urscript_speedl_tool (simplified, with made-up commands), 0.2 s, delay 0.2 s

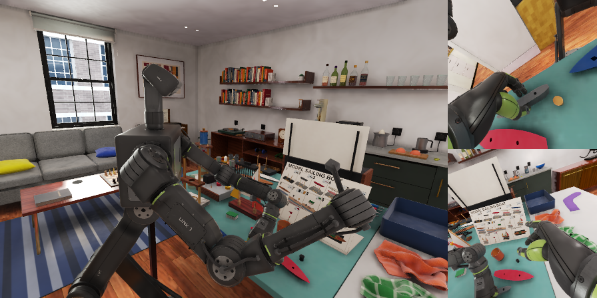R 314 326 590, -26 62 74, 95 1 33, 40, tips 14 45 124, 24 124 115, -1 75 126, -20 85 124, -31 105 102. L 143 593 734, -1 100 0, 67 1 74, 26, tips 15 -28 125, 23 -69 126, 5 -69 126, -10 -40 66, -21 -39 60. Base. Camera 1404, 1 24 97, 100 -3 0

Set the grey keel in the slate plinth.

right: speedl(in_tool([0.000, 0.000, 0.000, 0.00, 0.00, 0.00]), a=5)
right: rq_move(149)
right: set_thumb([0.000, 0.000, 0.000])
right: set_index([0.000, 0.000, 0.000])
right: set_middle([0.000, 0.000, 0.000])
right: set_ring([0.000, 0.000, 0.000])
right: set_little([0.000, 0.000, 0.000])
left: speedl(in_tool([0.000, 0.000, 0.000, 0.00, 0.00, 0.00]), a=5)
left: rq_move(253)
left: set_thumb([0.005, -0.034, -0.005])
left: set_index([0.001, 0.012, -0.001])
left: set_middle([0.002, 0.011, 0.000])
left: set_ring([0.000, 0.000, 0.000])
left: set_little([0.000, 0.000, 0.000])
set_base([0.000, 0.000, 0.00])
